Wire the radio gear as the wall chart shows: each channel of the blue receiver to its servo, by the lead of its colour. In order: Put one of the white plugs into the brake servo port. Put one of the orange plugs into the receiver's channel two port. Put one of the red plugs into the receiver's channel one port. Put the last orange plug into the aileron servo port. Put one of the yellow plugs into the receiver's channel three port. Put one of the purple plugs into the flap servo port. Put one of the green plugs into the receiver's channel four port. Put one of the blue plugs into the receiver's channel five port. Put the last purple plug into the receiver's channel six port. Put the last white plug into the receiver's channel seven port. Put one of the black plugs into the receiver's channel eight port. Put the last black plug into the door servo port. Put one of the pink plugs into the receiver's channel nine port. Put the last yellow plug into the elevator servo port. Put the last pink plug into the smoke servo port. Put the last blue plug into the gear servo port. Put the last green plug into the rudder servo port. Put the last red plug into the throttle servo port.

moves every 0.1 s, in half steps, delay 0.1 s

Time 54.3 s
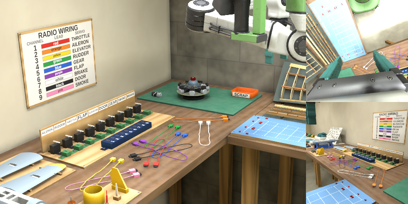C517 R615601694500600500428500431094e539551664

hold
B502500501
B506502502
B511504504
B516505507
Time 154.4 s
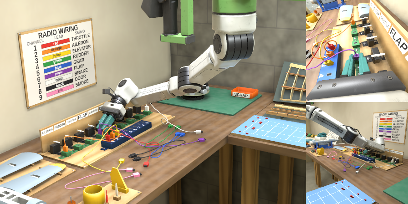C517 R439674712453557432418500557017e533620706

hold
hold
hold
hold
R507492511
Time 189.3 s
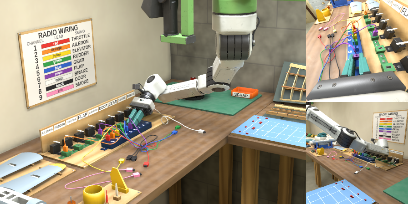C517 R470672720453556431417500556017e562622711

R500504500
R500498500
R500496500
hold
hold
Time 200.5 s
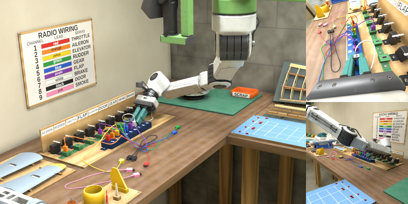C517 R475672726454559433418500557017e563619713

hold
hold
hold
R500498500500500500511
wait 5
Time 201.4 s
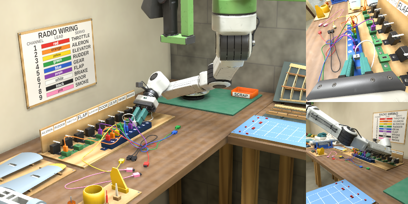C517 R475672726454559433418500557026e563619713

hold
hold
R508490509
R517476520
R524458530503504499500
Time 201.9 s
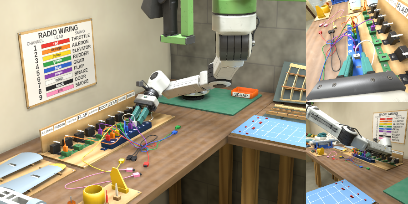C517 R476671728454559433418500557028e563618714

R528446530503508497500
R528440517506518495500
R524442497511530491500
R514456475515544486500
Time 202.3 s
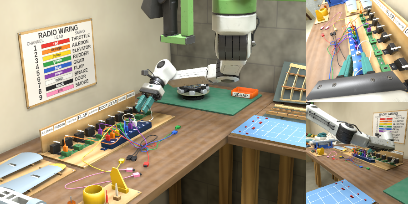C517 R481659732449563441424500565028e572614716

R503470457514552481500
R497482449512554481500
R497490449510554480500e557446505
R498496451508554480500
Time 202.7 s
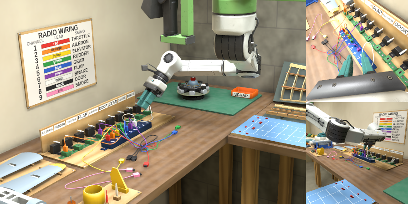C517 R482654722442577474459500591028e595606714

R497500455507550479500
R496500459505548478500e477422533
R497500461501550477500e460428534
R497500461498554479500e447452528
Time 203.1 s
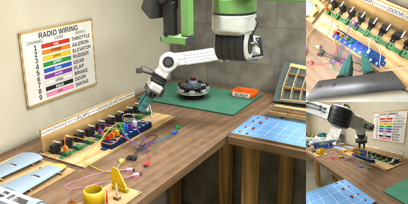C517 R481654714448586495490500600028e594593718

R498502460497556476500e432476523
R497502455494560473500
R496502453492566472500
R496502451488568471500
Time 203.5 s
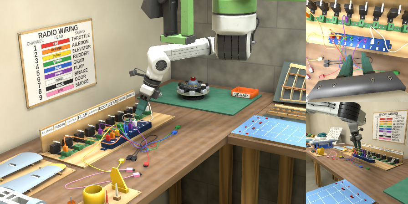C517 R481654703469594512539501592028e575587725

R497502449484568472500
R497504449480568475500
R495504448477568478500
R496504446474568482500
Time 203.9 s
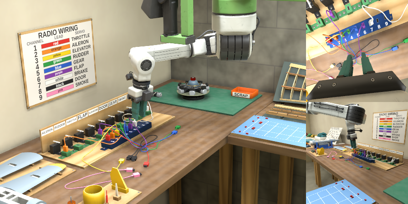C517 R480655694491599510575501566028e561589725

R498506447474568483500
R498512447473568487500
R496516446471566493500
R496524444470566497500
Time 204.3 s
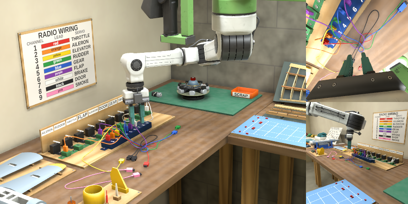C517 R479657682502600491598500520028e553598722

R496530444471564499500
R495534448476554503500
R496534453480544504500
R497528463486530504500
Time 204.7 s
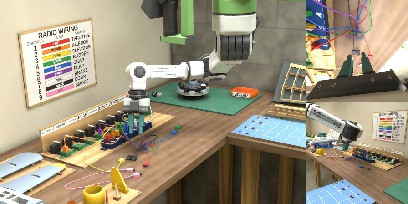C517 R478665669492595470596500473028e560615715

R499520477493516502500
R501512490497506501500
hold
hold
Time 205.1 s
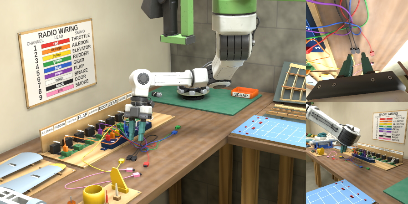C517 R478668666488594468594500465028e562619713

hold
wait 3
R501508496493498502508
R504518493486498504500
R510532488477496507500
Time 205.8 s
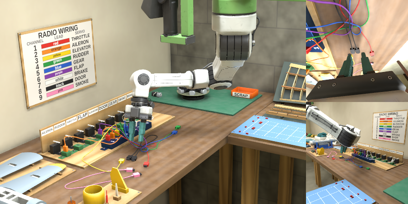C517 R478669666487593465594500467028e563620713

R511542485472494510500
R510542486474494509500
R507536490481496507500
R504528495491498503500
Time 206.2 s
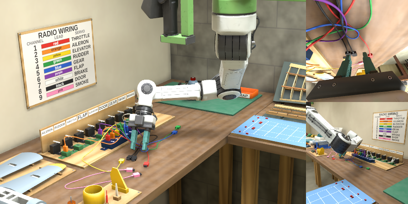C517 R480677663484584448595500470036e571628706

R501522498e504516487
R500516500
R499510502
R495504503
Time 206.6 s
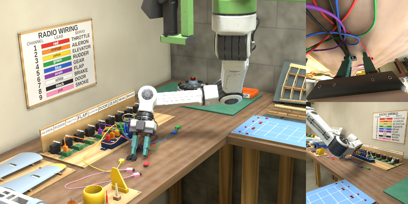C517 R480682663483582445596500471036e572632703

R489502503
R482500505
R477498507
R479500506
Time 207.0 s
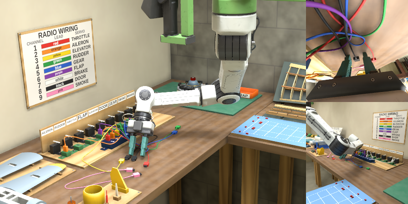C517 R477682664483582445596500471036e570632703

R486500504500500500492
R495496494500498500500
R504494487500494500500
R508492481500490500500
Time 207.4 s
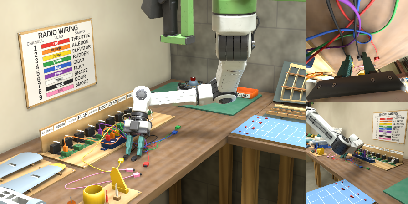C517 R475682663484582445596500472030e566632704

R507492483500490500500
R504494489
hold
hold
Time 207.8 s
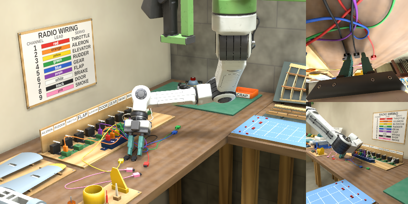C517 R476680661487582445597500477028e565631704

hold
R501500498503500499497
R503500499507502498500
R503502499511504497500
R502506501513504498500
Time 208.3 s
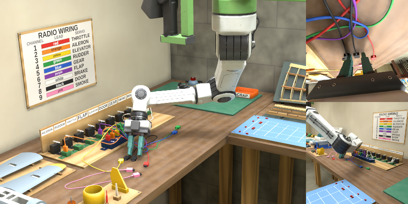C517 R476681660487584448597500476025e565630705

R503508499509502499500
R503510499505502497500
R503510499
R503510499503500499475
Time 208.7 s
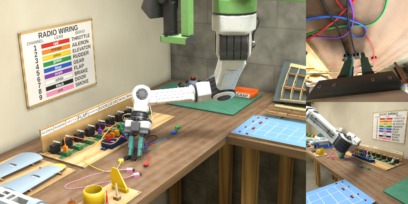C517 R476681660487587453597501474025e565629706

hold
hold
hold
hold
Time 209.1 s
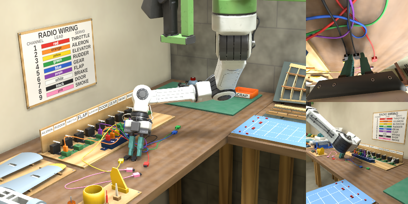C517 R476681660486587454597502474018e565629706

hold
hold
hold
hold
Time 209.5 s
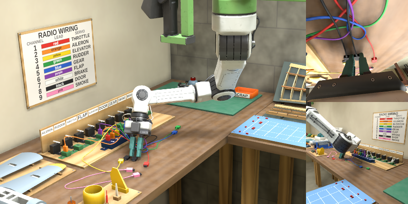C517 R476682660487588454597501474017e565629706

R501494498
R503482499499498497500
R505462504500492500500
R507446511502482501500
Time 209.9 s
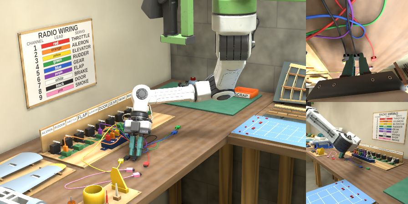C517 R477679660488588453597500476017e564627708

R512432521503468499500e476458530
R518426529503454499500
R524430537504438499500
R526440544506424500500
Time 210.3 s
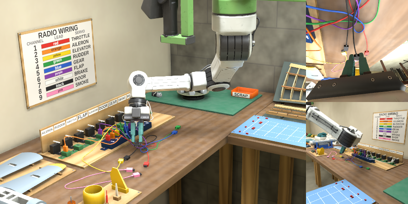C517 R479666664499588453600500497017e560619713

R526456544506416502500
R525468541506412502500
R526478539505410504500e454422521
R526486539503408503500e458412521
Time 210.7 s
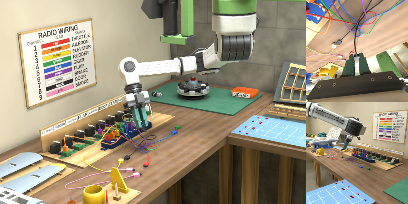C517 R485656674523591465583500556017e550604719

R525488541503408503500e466414517
R526488539503408505500
R526486539502408507500e485428508
R525486541500408506500e499422510
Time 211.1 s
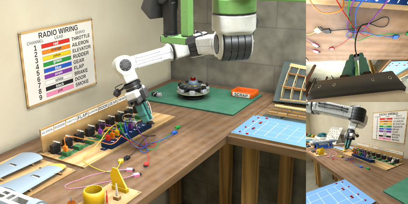C517 R491653682537592489528500596017e543587723

R520488544498414512500
R512494548495422517500
R501496552489434528500
R490500560480446538500
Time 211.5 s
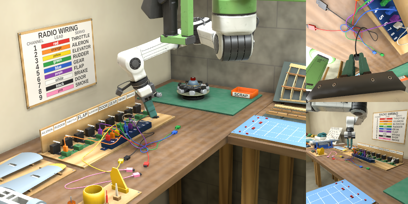C517 R495651692528595510464500593017e547574725

R479506567468460549500
R470510570460470555500
R466512575454474555500
R464512577452476554500
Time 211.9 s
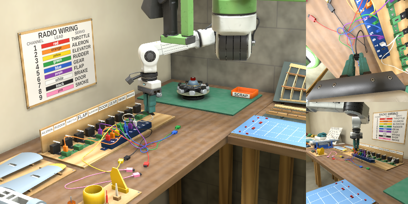C517 R491652706494600494436501577017e574580726

R464514577448478553500e530620463
R465516571447480549500e483614467
R469524560452484542500
R472528550458486535500
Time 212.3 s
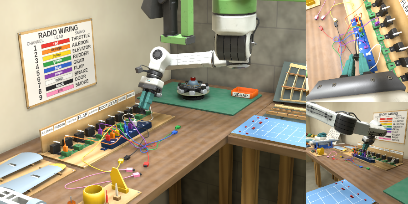C517 R483655723463581454423501564017e582604719

R477528541464490529500
R482530530468494522500
R488528517477496514500
R493524508487498509500
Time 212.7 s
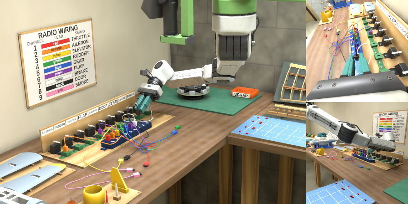C517 R479661732452555432418500558017e566614716

R497514501
hold
hold
hold
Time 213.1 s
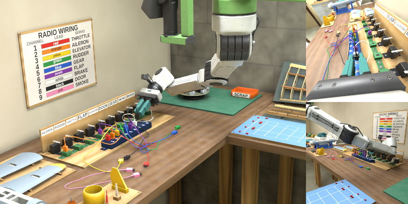C517 R478664733451549429418500557017e560616715

R500500500
hold
hold
hold
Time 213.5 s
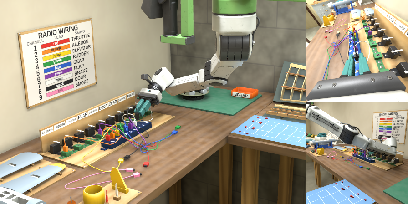C517 R478665733451550429418500557017e560616715

hold
hold
hold
hold
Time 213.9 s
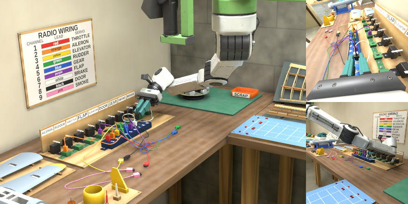C517 R478665733451550428418500557017e560616715

hold
hold
hold
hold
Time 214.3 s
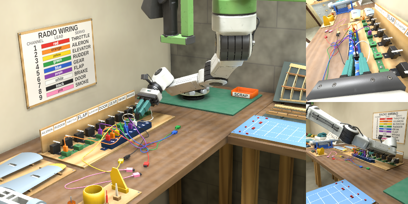C517 R478665733451550428418500557017e560616715

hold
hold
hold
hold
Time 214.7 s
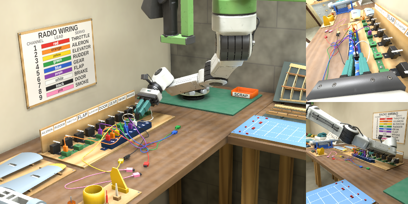C517 R478665733451550428418500557017e560616715

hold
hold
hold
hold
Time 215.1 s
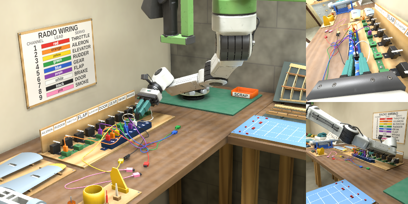C517 R478665733451550428418500557017e560616715

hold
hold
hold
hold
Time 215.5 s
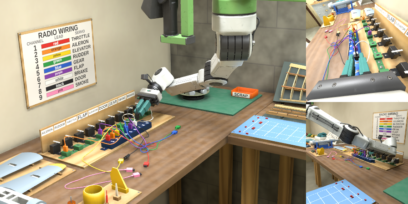C517 R478665733451550428418500557017e560616715

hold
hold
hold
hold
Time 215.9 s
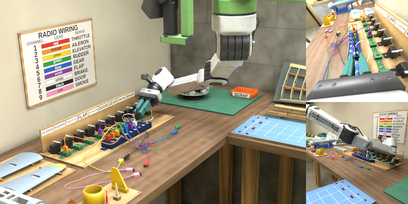C517 R478665733451550428418500557017e560616715

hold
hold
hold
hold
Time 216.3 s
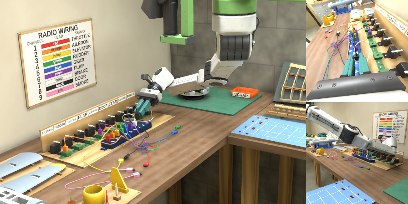C517 R478665733451550428418500557017e560616715

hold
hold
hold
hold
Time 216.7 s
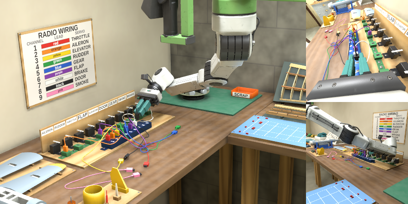C517 R478665733451550428418500557017e560616715

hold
R503510497505500506500
R506520495507500511500
R506524495509500513500
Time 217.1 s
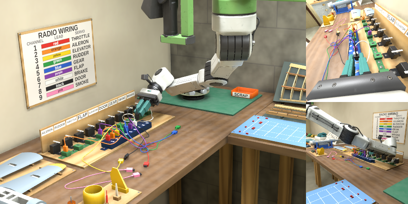C517 R478666733450550429418497557017e562618714

R503522497507500513500
R505514497504500508500
R505510497
R506510495499500496500
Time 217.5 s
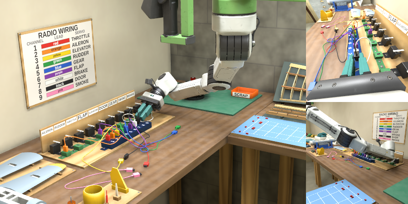C517 R479669733446548431418488557017e564620712

R504510495497498491500
R501512496492498485500
R497514497491498482500
R497518497494498486500
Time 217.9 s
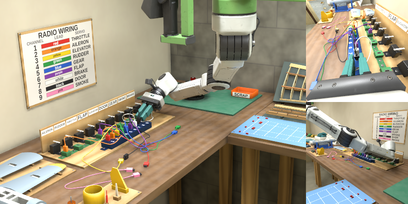C517 R479669733447548430418493557017e562620713

R497520495
R497524495
R498526493
R496524492
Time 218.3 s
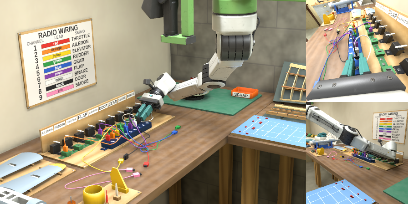C517 R479670734450547428418499557017e557619713

hold
hold
hold
R498514493
